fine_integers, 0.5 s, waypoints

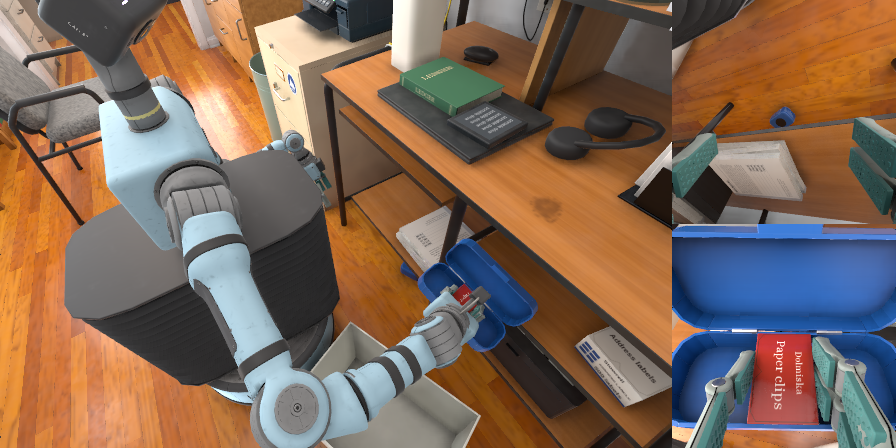R 428 -425 574, 68 31 -66, 17 -95 -27, 49. L 388 168 416, 23 -35 -91, 36 90 -26, 110. Camera 88 -617 1247, 24 60 -76, 87 -48 -10
42780,-42519,57423,-26032,-814,-10807,4901,38844,16845,41601,4625,27750,-4570,10998

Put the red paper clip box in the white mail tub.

37320,-30372,50995,-21994,1775,-6790,3935,38666,9765,40675,7572,23069,-7844,10999
